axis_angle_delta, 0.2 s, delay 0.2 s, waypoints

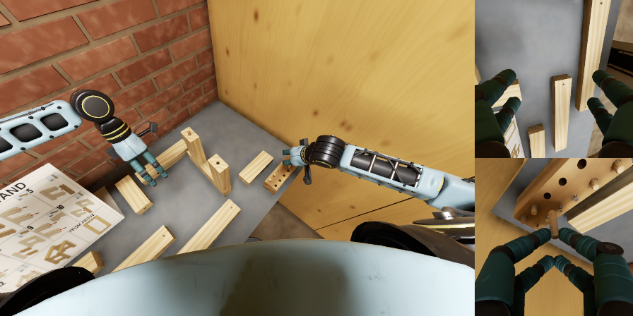R 414 -259 906, 46 1 -89, 5 100 4, 6, tips 18 -10 131, 19 12 131, -19 7 130, -19 -7 130. L 380 220 993, -29 -21 -93, -74 -57 36, 84, tips 19 50 131, 19 -50 131, -19 -49 131, -19 50 131. Base. Camera 120 -9 1449, 51 -7 -86, -13 -99 0

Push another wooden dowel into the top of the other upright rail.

right position: 0.6 7.4 7.5; rotation: 0.47 0.06 0.88 14.2; gripper: 0.0; thumb: 0.0 0.5 -0.2; index: 0.0 -0.7 -0.3; middle: 0.0 -0.6 -0.2; ring: 0.0 0.6 -0.2
left position: 0.0 0.0 0.0; rotation: -0.90 0.38 -0.20 0.4; gripper: 8.4; thumb: 0.0 0.0 0.0; index: 0.0 0.0 0.0; middle: 0.0 0.0 0.0; ring: 0.0 0.0 0.0
base: 0.0 0.0 0.0
